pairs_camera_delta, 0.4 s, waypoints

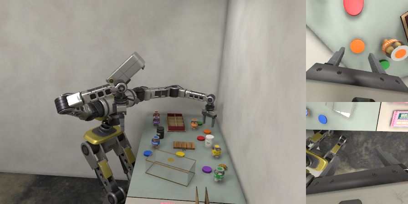R -167 116 1384, -2 94 35, 17 34 -92, 110. L 431 171 2022, -2 94 35, -64 -28 72, 72. Base. Camera 938, 2 -94 -35

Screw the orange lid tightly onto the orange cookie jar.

L: position x=-1 y=+58 z=+24 rotation rx=+0.0 ry=+0.0 rz=-0.2 | base forward=+0 left=+0 turn_left=+0.0
